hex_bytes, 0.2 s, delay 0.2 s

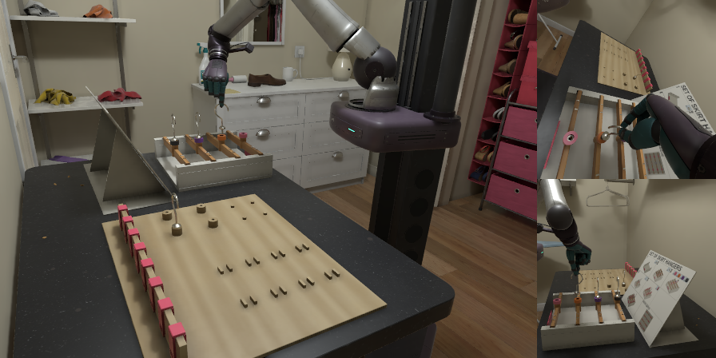R -147 259 1295, 0 100 -1, 0 -1 -100, 0, tips 15 40 124, 17 54 126, 6 44 65, -10 39 60, -22 40 52. Base. Camera 1223, 1 37 93, 100 -3 0

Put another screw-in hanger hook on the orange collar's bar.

8057FE83A800800800FFF800800800800800800800800800800800800800800800800800800
